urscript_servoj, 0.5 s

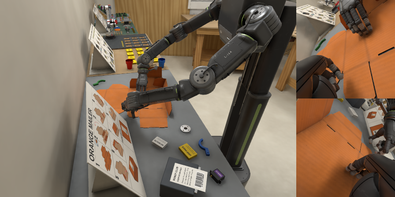R joints 54 18 -81 57 97 -46 -64, 530 -26 814, 1 1 -100, 8 100 1, 81, tips 13 -10 103, 18 89 104, 4 89 106, -11 90 102, -24 88 86. L joints 46 24 -51 41 97 -53 -79, 595 176 817, 5 -11 -99, -39 91 -12, 28, tips 13 -11 90, 13 -68 92, 5 -37 62, -8 -34 56, -18 -33 50. Torso joints 820. Base. Camera 496 975 1463, 1 -82 -57, -100 -1 -1
servoj([0.9359, 0.3228, -1.4108, 0.9947, 1.7007, -0.8035, -1.1247]) # right
rq_move(0) # right
set_thumb([0.013, -0.010, 0.103]) # right
set_index([0.018, 0.089, 0.104]) # right
set_middle([0.004, 0.089, 0.106]) # right
set_ring([-0.011, 0.090, 0.102]) # right
set_little([-0.024, 0.088, 0.086]) # right
servoj([0.7975, 0.4166, -0.8831, 0.7229, 1.6924, -0.9330, -1.3864]) # left
rq_move(166) # left
set_thumb([0.013, -0.011, 0.090]) # left
set_index([0.013, -0.068, 0.092]) # left
set_middle([0.005, -0.037, 0.062]) # left
set_ring([-0.008, -0.034, 0.056]) # left
set_little([-0.018, -0.033, 0.050]) # left
set_torso([0.820])
set_base([0.000, 0.000, 0.0000])

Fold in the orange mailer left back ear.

servoj([0.9418, 0.2873, -1.4356, 0.9394, 1.6799, -0.8162, -1.1087]) # right
set_thumb([0.013, -0.011, 0.103]) # right
set_middle([0.001, 0.090, 0.107]) # right
set_ring([-0.010, 0.090, 0.102]) # right
set_little([-0.023, 0.088, 0.086]) # right
servoj([0.8123, 0.3393, -0.8665, 0.5877, 1.7013, -0.9251, -1.4703]) # left
set_middle([0.006, -0.037, 0.062]) # left
set_torso([0.819])
set_base([0.000, 0.000, 0.0001])
